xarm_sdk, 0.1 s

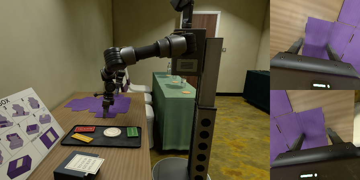R 631 -289 837, 17 9 -98, 14 -99 -7, 80. L 559 188 837, 19 -4 -98, 14 -99 6, 80. Base. Camera 146 1204 1299, 19 -95 -26, -98 -20 1
right.set_servo_cartesian([630.7, -289.1, 836.7, -176.0, -10.5, 7.5])
right.set_gripper_position(620)
left.set_servo_cartesian([558.9, 187.9, 836.5, 176.3, -10.5, 9.0])
left.set_gripper_position(616)
base.move(0.0, 0.0, 0.0)

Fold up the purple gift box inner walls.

right.set_servo_cartesian([629.4, -283.3, 835.0, -175.3, -10.3, 7.4])
right.set_gripper_position(618)
left.set_servo_cartesian([559.8, 183.4, 835.9, 175.8, -10.3, 9.1])
left.set_gripper_position(618)
